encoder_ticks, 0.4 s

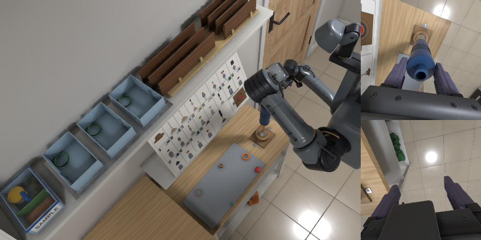R joints 6 -6 14 98 -32 -104 17, 451 -268 123, 0 0 -100, 0 -100 0, 94. L joints 130 3 -131 114 -41 23 -66, 400 22 355, 0 0 -100, -99 -14 0, 56. Torso joints 576. Base. Camera -17 803 1694, 45 -28 -85, -72 -67 -16
2114,1980,2213,3160,1688,866,2241,94,3523,2082,560,3341,1579,2314,1298,56,576,0,0,2048

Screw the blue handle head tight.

2113,1979,2214,3162,1688,865,2241,94,3521,2077,555,3344,1585,2305,761,46,575,0,0,2048
